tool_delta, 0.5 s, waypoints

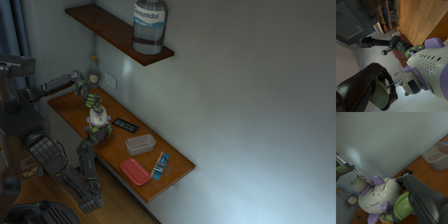R -222 1190 1300, -30 20 93, 95 1 31, 73, tips 16 3 125, 21 92 126, 4 90 125, -12 85 121, -28 104 102. L -215 1052 1307, 95 22 -22, 23 -6 97, 0, tips 19 -37 107, 19 -54 107, 6 -45 62, -10 -43 55, -22 -42 50. Base. Camera 1271, 9 62 78, 99 -14 0

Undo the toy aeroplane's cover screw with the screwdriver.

R500501500500500500485t504554487i499463496m502480497r500500500l500501499 L502499501510499502501t502487494i504515488m500500500r500500500l500500500 B500500500
